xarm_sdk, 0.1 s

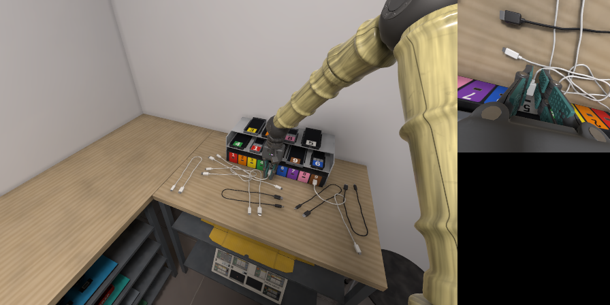R 778 -167 43, -4 2 -100, 39 92 1, 15. Base. Head 1 38. Camera 137 1 649, 79 1 -61, 2 -100 0
arm.set_servo_cartesian([778.3, -167.3, 43.0, 179.6, -2.6, 157.3])
arm.set_gripper_position(113)
base.move(0.0, 0.0, 0.0)
head.move(1.0, 37.6)

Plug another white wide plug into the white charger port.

arm.set_servo_cartesian([779.5, -167.5, 45.7, 179.6, -2.6, 157.3])
arm.set_gripper_position(0)
